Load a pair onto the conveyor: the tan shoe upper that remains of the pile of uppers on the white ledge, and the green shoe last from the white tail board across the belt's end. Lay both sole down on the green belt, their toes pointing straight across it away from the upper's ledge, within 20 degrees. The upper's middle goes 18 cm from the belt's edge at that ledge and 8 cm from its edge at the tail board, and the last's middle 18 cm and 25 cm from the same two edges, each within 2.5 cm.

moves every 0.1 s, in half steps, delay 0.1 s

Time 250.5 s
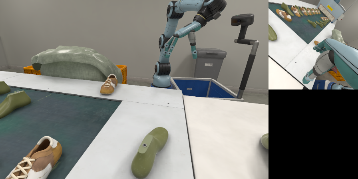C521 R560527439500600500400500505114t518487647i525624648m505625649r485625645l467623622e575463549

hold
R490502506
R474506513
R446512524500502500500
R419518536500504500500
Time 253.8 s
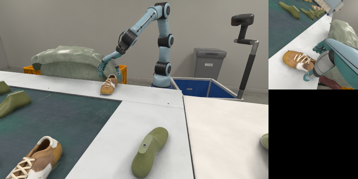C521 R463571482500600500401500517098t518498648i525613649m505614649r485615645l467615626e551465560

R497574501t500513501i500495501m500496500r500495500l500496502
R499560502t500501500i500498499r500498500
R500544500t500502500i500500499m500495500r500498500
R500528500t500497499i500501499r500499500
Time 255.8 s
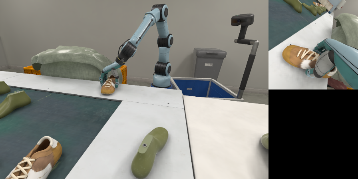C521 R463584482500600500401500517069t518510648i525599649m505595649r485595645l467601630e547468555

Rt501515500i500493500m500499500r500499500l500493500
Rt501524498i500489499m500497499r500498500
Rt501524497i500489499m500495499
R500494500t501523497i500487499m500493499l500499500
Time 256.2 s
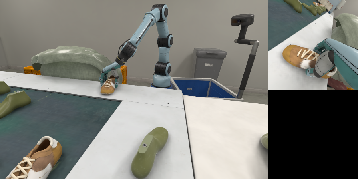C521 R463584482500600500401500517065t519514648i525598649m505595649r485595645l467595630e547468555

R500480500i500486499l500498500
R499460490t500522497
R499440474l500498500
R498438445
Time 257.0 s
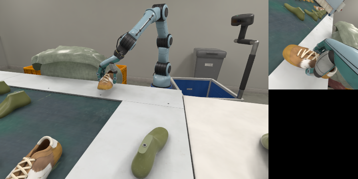C521 R462572464500600501402500518065t519513648i525598649m505595649r485595645l467594629e545470547

R494498373497502501500t499523497r500497499
R494500373
R494500373500502500500
R494500373500504500500
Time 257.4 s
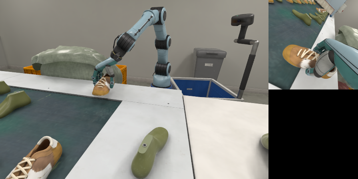C521 R460571442500600500402500519065t519513648i525598649m505595649r485595644l467594629e540477531

R494500373
R494500373
R492502375497502501500
R493508378t498523497
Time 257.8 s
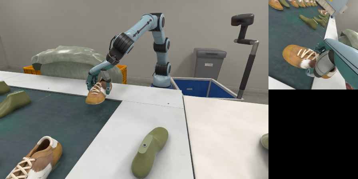C521 R458571421500600501402500521065t519513648i525598649m505595649r485595644l467594629e535489514

R495514383497502501500
R494522404
R498530432
R499528462
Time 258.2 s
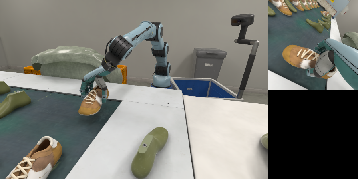C521 R457575403500600500402500522065t518513648i525597649m505595649r485595644l467594629e531503499

hold
hold
hold
hold
R497514501500504500500
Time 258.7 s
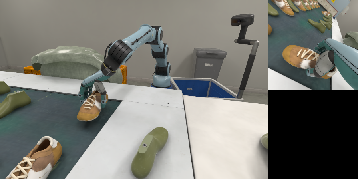C521 R457577401500600500402500522065t518513648i525597649m505595649r485595644l467594629e531505498

R497528501500506500500
R496546502500506500500
R498548503500506500500
R498542503
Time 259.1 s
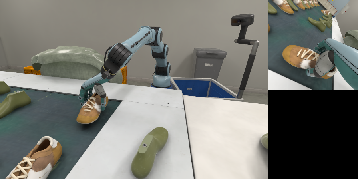C521 R457582401500600500403500524065t518513648i525597649m505595649r485595644l467594629e530508496

R499530502
R500516500
hold
R500502500
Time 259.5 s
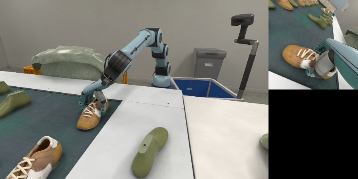C521 R457587401500600500403500526065t518513648i525597649m505595649r485595644l467594629e530509496

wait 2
R500500500t499512499i500494500m500497499r500499500l500499500
Rt500501500i500500501m500499500r500500501l500501500
R500498500t500499500i500501500m500501500r500501500
R500494500m500501500l500501500
R500480500t500499500i500501499m500501500r500501499l500501500
R500460500i500501500m500502500r500502500l500502500
R500426500t500496500i500505500m500505500r500505500l500505500
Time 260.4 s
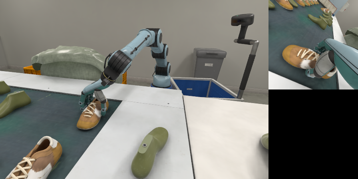C521 R457586401500600500403500526069t518511648i525599649m504596649r485596644l467595629e530508496

R502398501500498500500t500494500i500508500m500510500r500510500l500510500
R508376495502490501500t500491500i500510500m500512500r500512500l500512499
R518366485503478502500t500490500i500510500m500512500r500512500l500511498
R534392474507458504500t500490500i500510500m500511500r500511500l500509497
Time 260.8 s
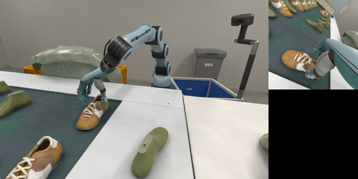C521 R457568401499600500403499523087t518503648i525609649m504608649r485608645l467607629e532504498

R546424465509442505500t500490500i500509500m500511500r500510500l500508497
R556462461509432508500t500492500m501508500r500509500l500508497
R557482459508430510500i500504500l500506497
R557494459507428511500
